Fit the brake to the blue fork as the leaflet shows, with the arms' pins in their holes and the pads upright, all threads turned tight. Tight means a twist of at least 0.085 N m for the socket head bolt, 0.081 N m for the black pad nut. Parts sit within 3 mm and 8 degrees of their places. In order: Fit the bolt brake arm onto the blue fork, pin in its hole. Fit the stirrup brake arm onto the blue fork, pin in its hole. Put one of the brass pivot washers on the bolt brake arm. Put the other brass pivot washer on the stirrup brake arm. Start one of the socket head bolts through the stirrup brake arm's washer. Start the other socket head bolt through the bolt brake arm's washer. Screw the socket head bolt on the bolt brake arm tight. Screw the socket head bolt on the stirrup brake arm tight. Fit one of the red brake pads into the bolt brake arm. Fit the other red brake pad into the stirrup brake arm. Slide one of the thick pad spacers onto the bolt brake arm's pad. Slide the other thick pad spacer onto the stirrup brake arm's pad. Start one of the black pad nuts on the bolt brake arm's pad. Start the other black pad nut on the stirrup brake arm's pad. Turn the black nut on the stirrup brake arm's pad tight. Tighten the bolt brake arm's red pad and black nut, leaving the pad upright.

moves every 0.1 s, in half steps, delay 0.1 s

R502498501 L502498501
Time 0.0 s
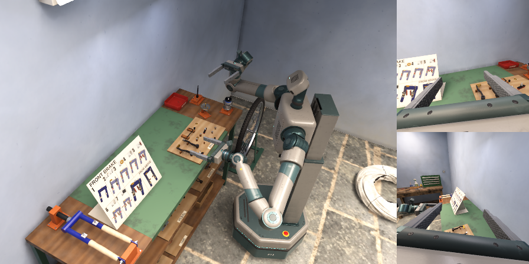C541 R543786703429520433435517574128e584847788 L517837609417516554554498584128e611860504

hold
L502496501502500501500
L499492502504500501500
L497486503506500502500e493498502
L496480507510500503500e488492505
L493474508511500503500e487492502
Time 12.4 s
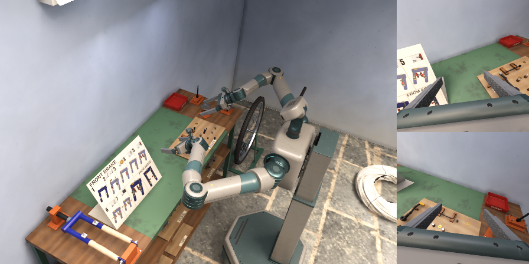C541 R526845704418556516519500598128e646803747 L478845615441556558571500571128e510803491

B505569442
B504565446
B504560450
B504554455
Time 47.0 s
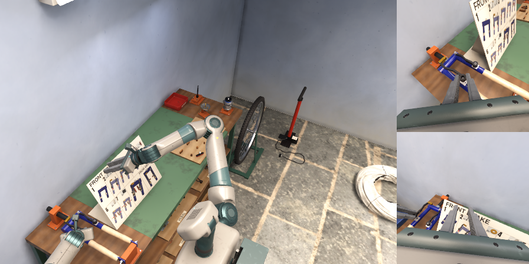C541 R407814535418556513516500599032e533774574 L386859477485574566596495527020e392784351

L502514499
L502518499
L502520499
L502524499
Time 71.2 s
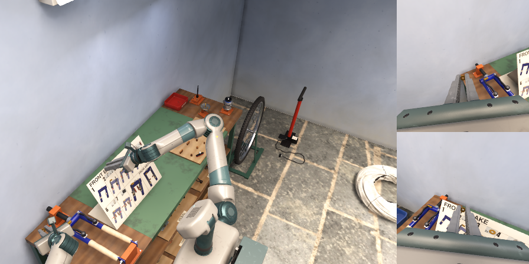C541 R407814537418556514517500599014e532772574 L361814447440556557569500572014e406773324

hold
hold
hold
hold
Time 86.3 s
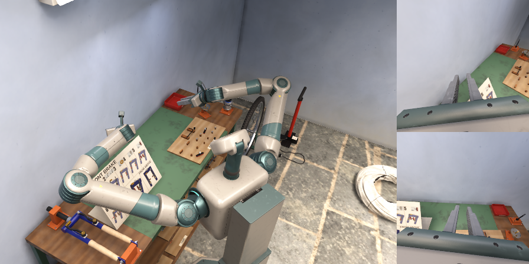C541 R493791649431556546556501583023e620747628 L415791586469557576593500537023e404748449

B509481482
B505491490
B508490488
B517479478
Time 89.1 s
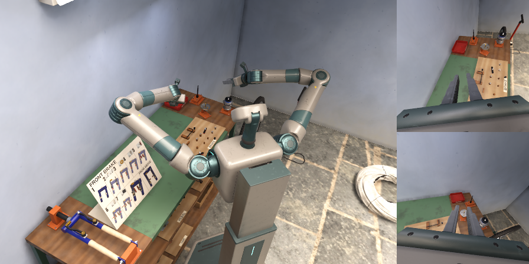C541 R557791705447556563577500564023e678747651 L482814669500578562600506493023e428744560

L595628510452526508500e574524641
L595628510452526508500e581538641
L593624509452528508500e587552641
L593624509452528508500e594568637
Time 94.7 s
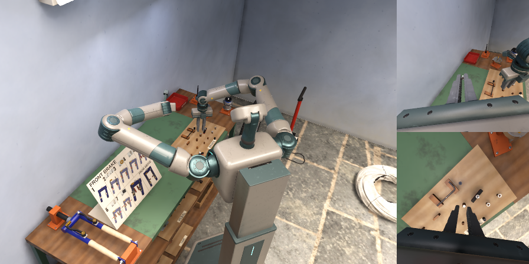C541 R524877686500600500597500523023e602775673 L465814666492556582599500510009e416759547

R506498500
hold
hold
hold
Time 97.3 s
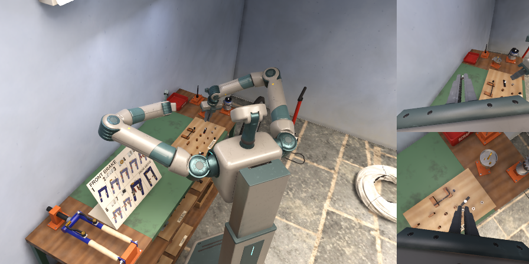C541 R535857693486596525593505535008e620760672 L466814666492556582599499510009e417759547

R571368540555472527500
R571368540554472529500e664476462
R570368538554474529500e661494457
R565376532551476526500e651508456
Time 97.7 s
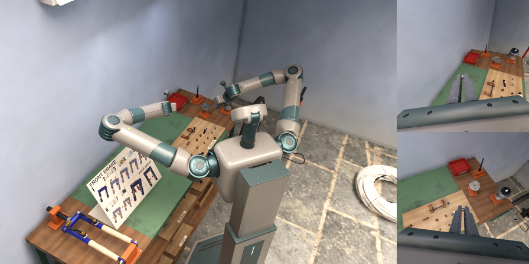C541 R547834700465579550585505552008e647750666 L466814666492556582599499510009e417759547

R557392526544480522500e631526460 L502498499502498501500
R544416520535484517500e600528467
R531442516524488511500
R516468509515494507500 L501500498500500500500
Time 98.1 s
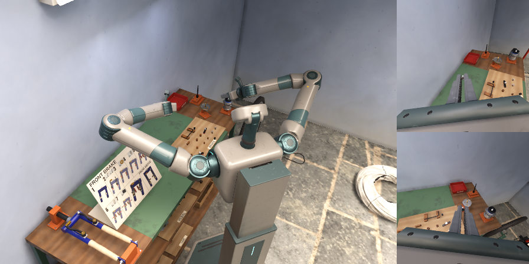C541 R556816704449560562578501563008e671753658 L466814666491555583599500511009e417759548

hold
R501494498
hold
hold
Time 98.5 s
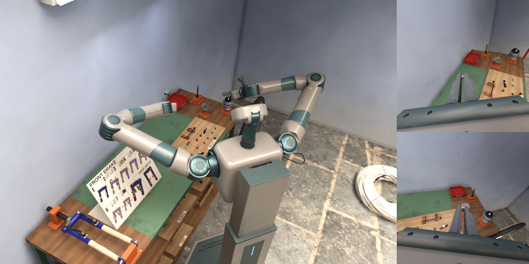C541 R558814705447556564577500564008e676755657 L466814666491556583599500511009e417759548

hold
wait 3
R499498498
hold
hold
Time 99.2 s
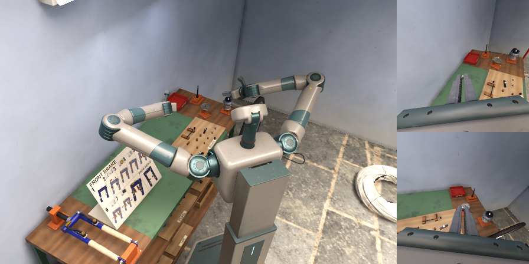C541 R557814705447556564577500564008e676755657 L466814666491556583599500511009e417759548

hold
hold
B495506506
B486517518
R498496491500500500500 B475529530
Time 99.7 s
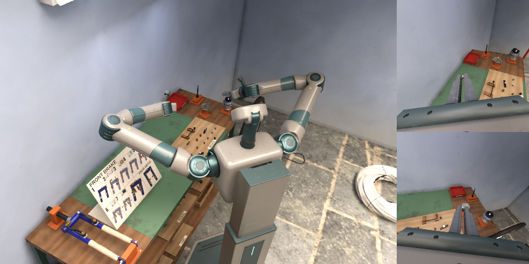C541 R556814705446556563576500565008e674754656 L465814665491556582599500511009e416759546

L491494483 B467538539
B462543545
B460544548
B463542545
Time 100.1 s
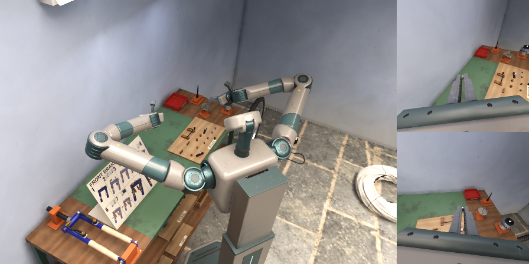C541 R530813683440556557569500572008e653754649 L443814635482556581598500522009e407760511

B469535538
B478525528
B487514516
B494509509
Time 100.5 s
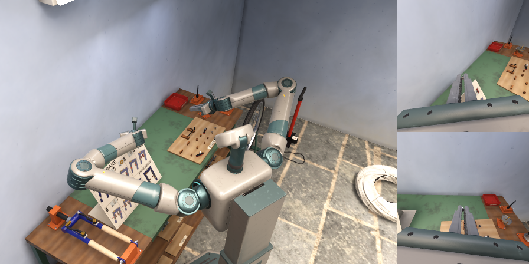C541 R505813659435556551561499579008e631755638 L424814601474555579595499532009e402759476

B493514513
B487527525
B479541537
B474550545
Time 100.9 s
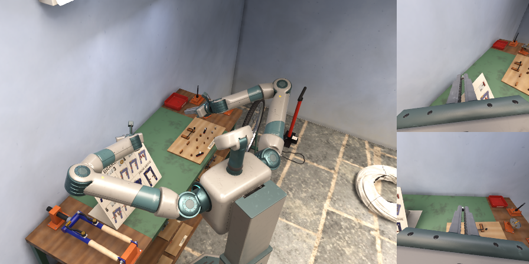C541 R497815653432556546557501582008e622755635 L418814592469556577593501537009e400759462

B471553548
B472551547
B476545541
B483534532
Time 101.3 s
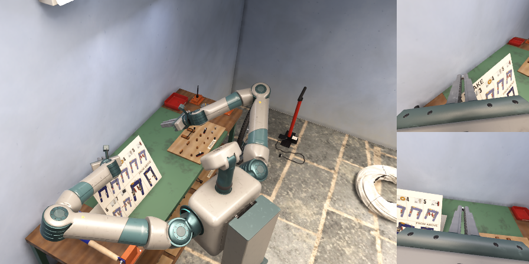C541 R464813616427556538546499589008e593754619 L395814545460555573587499548009e396760418

B490520520
B495510510
B497512511
B494525522
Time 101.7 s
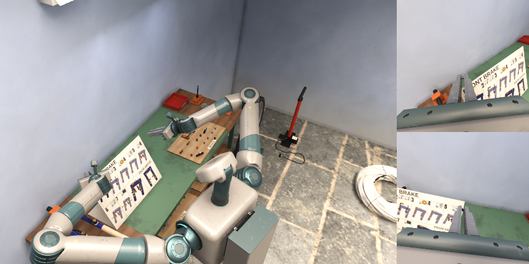C541 R452814601424556533540500592008e579755611 L387814525455555570584499554009e396759398

B490540534
B486552543
B485558548
B485557549
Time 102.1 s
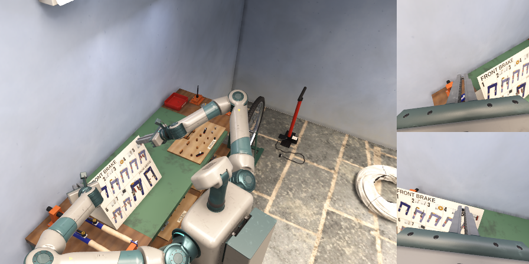C541 R433814580421556526531501595008e559754600 L376814499449556565579500562009e396760371

B487551544
B489541535
B493527524
B497512511
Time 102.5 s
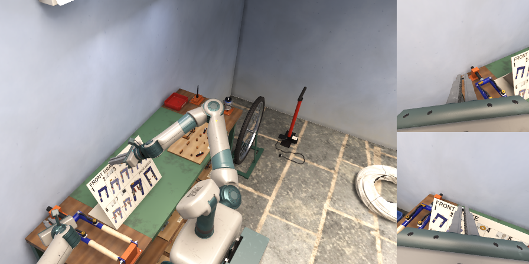C541 R409814542419556517520499598008e532755580 L362814455442555559571499570009e398759333

hold
hold
hold
hold
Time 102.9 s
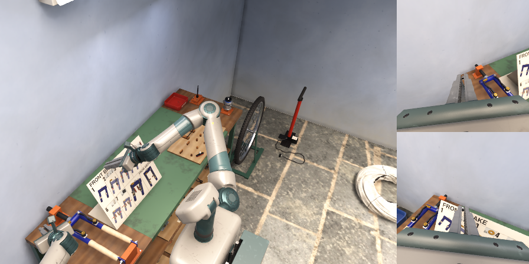C541 R406814539419556514518500598008e528755577 L361814450440556558569500572009e399759328

hold
hold
hold
hold
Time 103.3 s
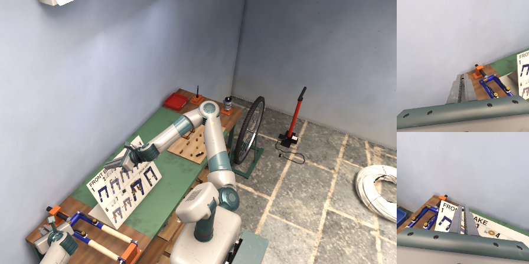C541 R406814538419556515517500598008e528755577 L361814449440556558569500572009e399759327

L514514515493496489500
L525532528484492478500
L540552548473488465500
L549564559466486454500e478438642
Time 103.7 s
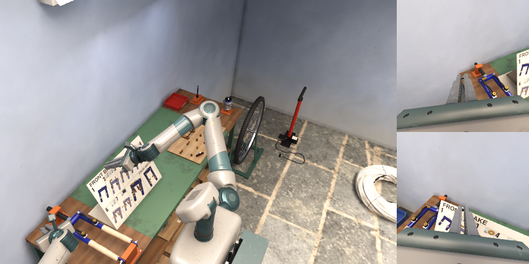C541 R406814538419556515518500598008e528755577 L362816451442560555568498573009e398757331

L558572565463484449500e481444659
L559572566462484447500
L562570565462484447500
L564570563462484447500
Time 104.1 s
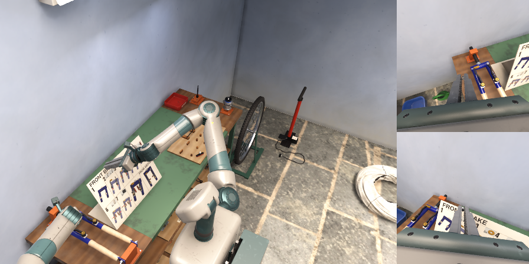C541 R406814538419556515518500598008e528755577 L371828462459584535560497580009e394748356

L564574563462484447500
L563578561463484449500
L553582552471488458500
L541584537480490469500
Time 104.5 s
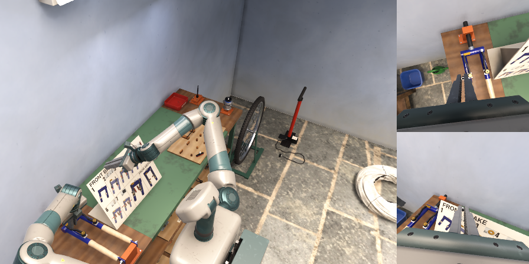C541 R406814538419556515518500598008e528755577 L381841473486598510551498586009e392752384

L524580518488494484500
L511568505496498493500
L503542497
L501520496
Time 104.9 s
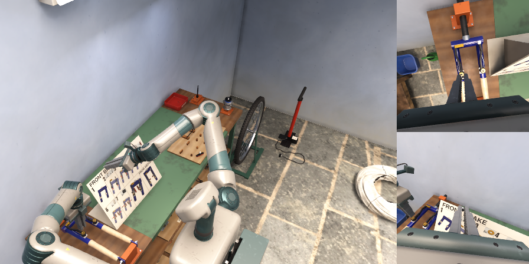C541 R406814539419556514518500598008e528755577 L386855479500600500547500588009e391762397

hold
hold
hold
hold
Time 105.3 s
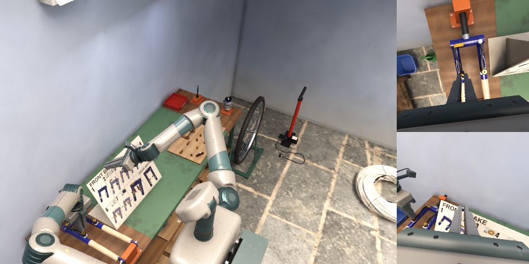C541 R406814538419556514518500598008e528755577 L386858478500600500548500588009e390764397

hold
L501498496
L500498494
L498498491e501496502
Le501496502
hold
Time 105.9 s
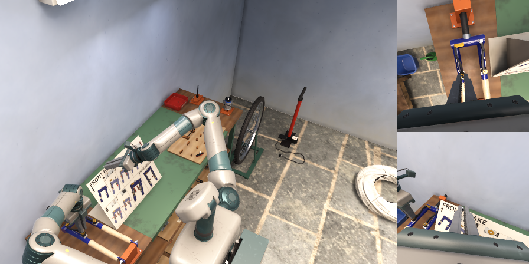C541 R406814539419556514518500598008e528755577 L386858478500600500548500588009e390764396

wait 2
L501502496
L500506494
L500508494
L500508494
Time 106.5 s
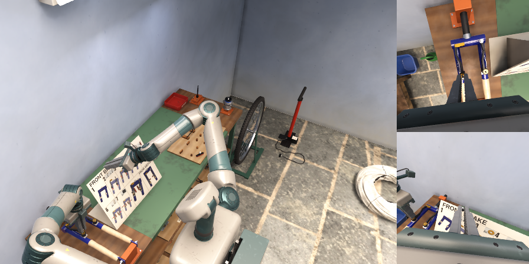C541 R406814539419556514518500598008e528755577 L386858478500600500548500588009e390763396

L501510496
L501512496
L502514499
L501514498
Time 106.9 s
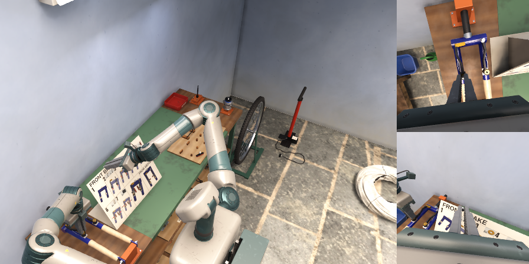C541 R406814538419556514518500598008e528755577 L386860477500600500548500588009e390764396

L501510498
hold
L501500498499500502500
hold
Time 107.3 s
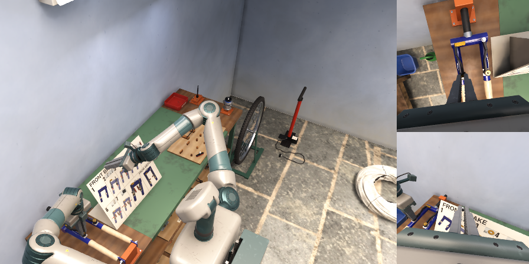C541 R406814538419556514518500598008e528754577 L386862477500600500547500588009e390765397

hold
L501500498500546500500
L501500498500592500500
L502500499500628500500
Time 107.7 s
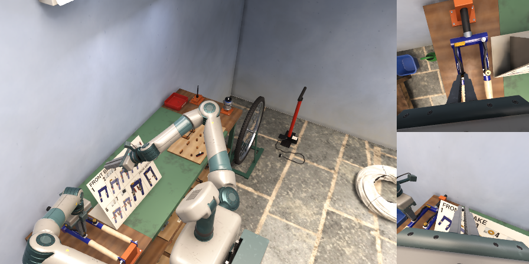C541 R406814538419556514518500598008e528755577 L386862477500600500552500586009e390766397

L502500499500636500500
L502500499500638500500e493528496
L501500498500640500500
L501500496500640500500
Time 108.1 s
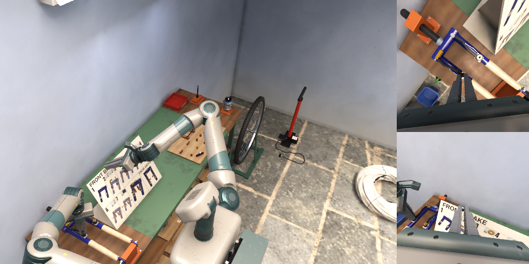C541 R406814538419556514518500598008e528755577 L386862477500600500597501525009e388770396

L501500496500640500500e494524498
L501500496500640500500
L501500496500640500500
L501500496500638500500
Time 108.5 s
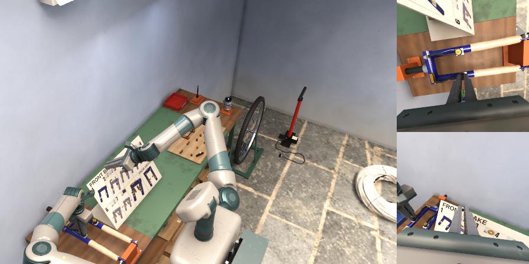C541 R406814539419556514518500598008e528755577 L387862477500600500584500445009e387774395

L499500496500638500500e496520499
L499502496500638500500
L499502498500638500500
L499502498500638500500
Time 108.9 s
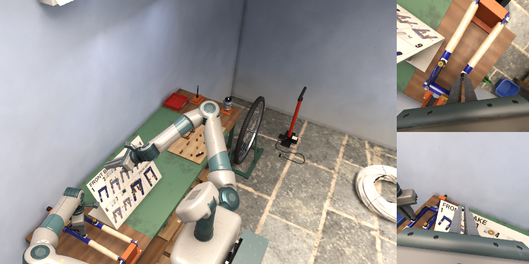C541 R406814538419556514518500598008e528755577 L387862477500600500516500401009e386777393

L499502498500638500500e498518501
L499502498500638500500
L499502498499638502500
L499502498499638502500
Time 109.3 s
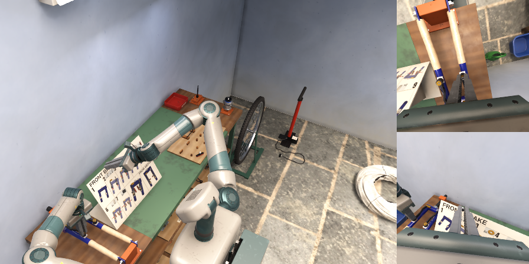C541 R406814538419556514518500598008e528755577 L387862477500600500438500421009e386779393

L499502498499632502500
L498502499500594500500
hold
hold
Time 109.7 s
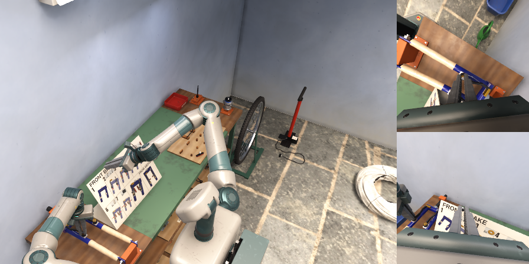C541 R406814538419556514518500598008e528755577 L386863477500600500401500486009e385782392

hold
hold
L500500500502500501510
L500500500502500501508
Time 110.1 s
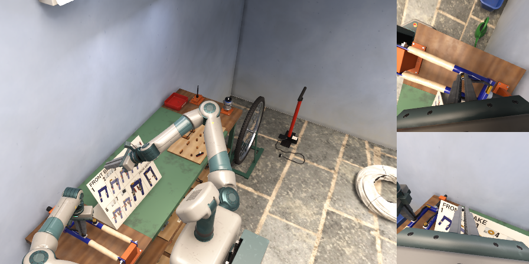C541 R406814538418556514518500598008e528755577 L386863477500600500400500492009e385782393

R500498494502498499500 L501496498500498500500e501494502
R497500482508484494500 L499472496500488500500
R493504467516468488500e490500499 L495450494500472500503
R488510450525448480500e482484490 L487442494500440500500
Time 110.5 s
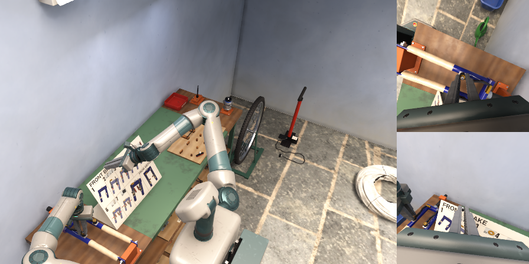C541 R406814538419557513515499599008e528754577 L386862477500600500400500491017e385781393

R486516437530434476500e468456474 L480452496500412500505
R484516435531430474500e458422452 L478466496500400500500
R485514439530434476500e452418446 L478474496500404500500
R488512444530438478500e446452459 L481478494501412498500
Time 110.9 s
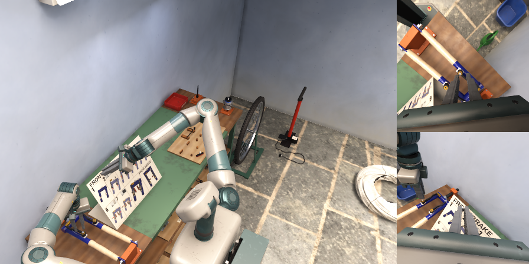C541 R403817529425566496480483596008e524748573 L383854477500600500414500449022e386776392

R489512447530440478500e441504487 L483482501502416492500
R491516447530438478500e432546503 L485486508502416486500
R491518445531432474500e419550499 L486494519505414476503
R491520441533424472500e404534479 L488498528508412467500
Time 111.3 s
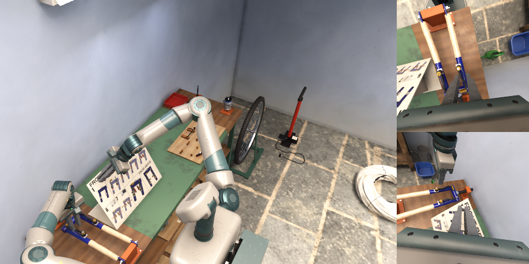C541 R401819520439578484445472579008e515744569 L380850477504600501451503413022e386774392

R491520434536418469500 L490502534515412458500
R490520430538416470500 L492506539519416451500
R489522432541416468500 L494510546522424446500
R488524436541416468500 L495512553525432445500
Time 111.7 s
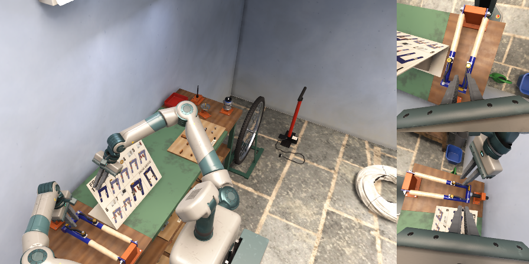C541 R399823510463591479412473539008e498748564 L378851483523596514503514401025e385780391

R488536442541416468500 L495512557527436444500
R489550447538418470500e375516395 L495512557527438444500
R490570455533430474500 L493510557529438444500
R493586467524448482500 L491510558529440444500e500586473
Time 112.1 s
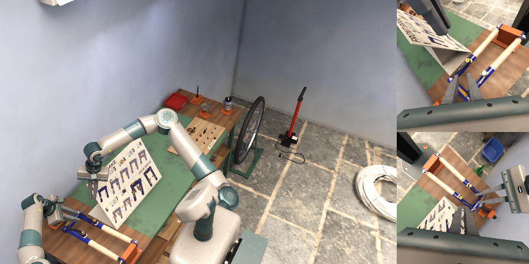C541 R396829500490599490402489486008e477749549 L377853492542581540547519414025e384793387

R498598480516470490500 L489508557529440446500e502586471
R502606494507486496500 L487508557529442446500
R502598501 L489504549525450453500
R504586501 L493504538521462465500
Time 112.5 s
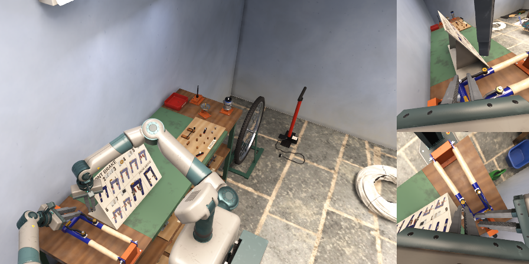C541 R395845495500600500408500462008e465756540 L374855502546557568579510439025e384807381

R502558501 L495502524513476479500
R504530499 L501500511507486490500
hold
L504496501
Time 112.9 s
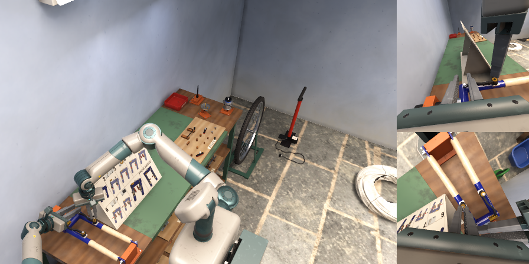C541 R395858495500600500408500461008e463763540 L373856507541543580589500455025e385816378

R504498501
hold
R502502501 L502506501
R503504497500498500500 L504516501500502500500
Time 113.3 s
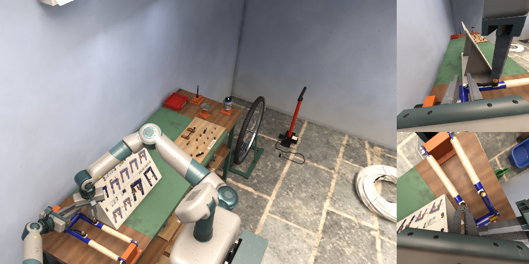C541 R395858495500600500408500461008e463763540 L373856507540542581590500456025e385817377

R506508495 L506528502
R505508497 L506532502
R504510499 L506528502
R502512499 L504516501
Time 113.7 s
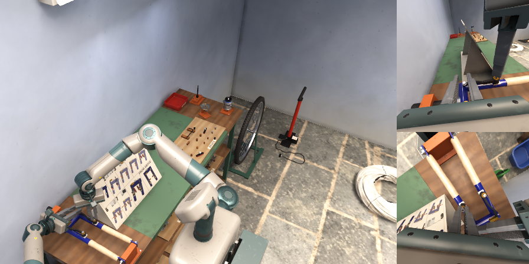C541 R395859495500600500408500461008e462764540 L373860508541542581589500455025e386819379

R502514499
R502514499
R502512501
hold
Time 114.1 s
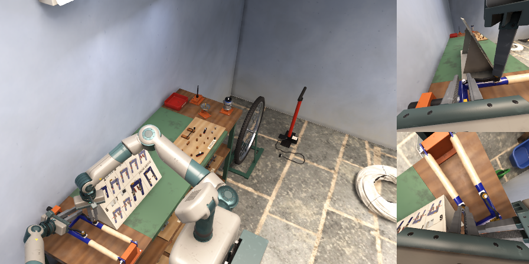C541 R396862495500600500408500461008e462765540 L373862508541542581589500455025e386821379

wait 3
L504498501
hold
L503498503
hold
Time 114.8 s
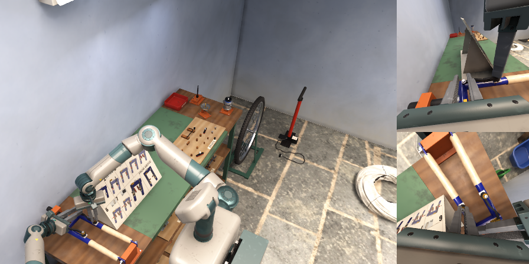C541 R395862495500600500408500461008e462766540 L373862508541542581589500455025e386821379

L504498501
hold
hold
L502498501500500500475
